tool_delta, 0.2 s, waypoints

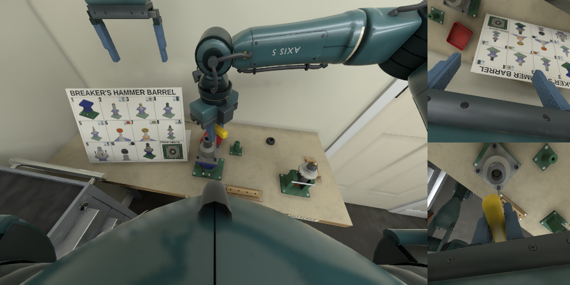R 3 300 282, 0 100 1, 74 -1 68, 17. L -182 137 393, 0 100 0, -100 0 0, 110. Base. Head 0 50. Camera 544, 0 77 64, 100 0 0

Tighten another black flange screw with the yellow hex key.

R504522500501500445483 E500499
